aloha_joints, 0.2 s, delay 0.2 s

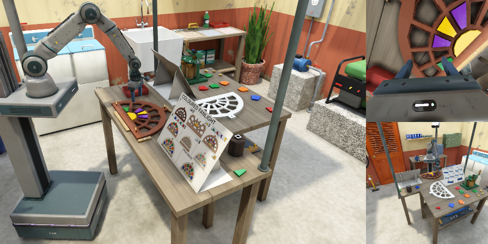R joints -24 47 -2 103 3 29 41, 533 197 87, 1 0 -100, -35 -94 0, 76. Torso joints 615. Base. Camera 819 -1337 870, 0 85 -53, 100 1 3
[-0.423, 0.824, -0.038, 1.799, 0.054, 0.511, 0.707, 0.69, 0.615, 0.000, 0.000, 0.000]

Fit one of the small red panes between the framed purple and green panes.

[-0.528, 0.850, 0.040, 1.724, -0.063, 0.561, 0.554, 0.69, 0.615, 0.000, 0.000, 0.000]
